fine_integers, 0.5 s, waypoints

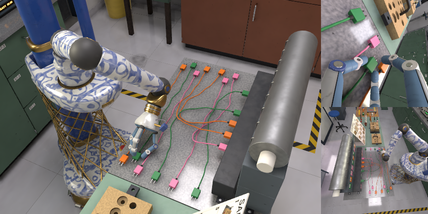R 510 -20 822, 34 -76 -56, -67 -61 42, 33, tips 0 -24 146, 21 12 146, -21 13 147. Base. Camera 1103 -331 1754, -55 40 -73, 64 77 -6
50997,-1993,82229,21761,-6990,8133,3342,0,-2441,14624,2124,1233,14623,-2131,1337,14655,0,0,0

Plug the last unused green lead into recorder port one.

50979,-2081,82005,21782,-6969,8116,1123,0,-1193,14340,815,464,14148,-781,437,14184,19,6,0
